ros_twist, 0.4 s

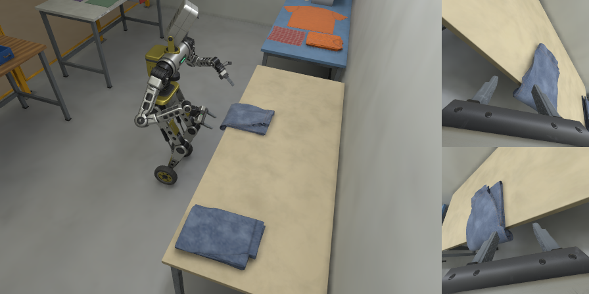R 408 -234 900, 73 29 -62, 3 -92 -40, 72. L 406 232 901, 76 -20 -62, 21 -83 52, 72. Base. Camera 863 -1660 2205, -18 67 -72, 95 31 4

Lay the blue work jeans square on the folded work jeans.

right_twist: {linear: {x: -0.002, y: -0.001, z: -0.005}, angular: {x: 0.09, y: -0.09, z: -0.04}}
right_gripper: {position: 0.075}
left_twist: {linear: {x: 0.001, y: 0.001, z: -0.004}, angular: {x: -0.02, y: -0.11, z: -0.02}}
left_gripper: {position: 0.075}
cmd_vel: {linear: {x: 0.000, y: 0.000}, angular: {z: 0.000}}
